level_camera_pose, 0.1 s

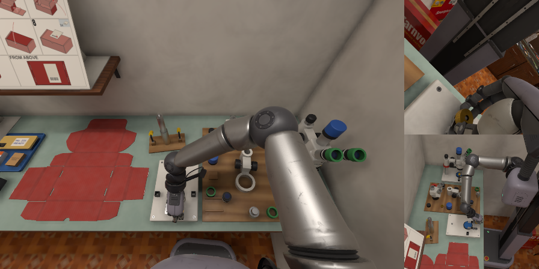R -75 638 133, 0 100 0, -8 0 -100, 13, tips 10 24 104, 18 50 105, 2 51 105, -8 34 51. Base. Camera 682, 0 81 59, 100 0 0
R481660283500600500492500400013t500500500i500500500m500500500r500500500 B500500500

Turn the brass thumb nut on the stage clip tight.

R481659283500600500472500404000t507533484i498483493m502483491r500500498
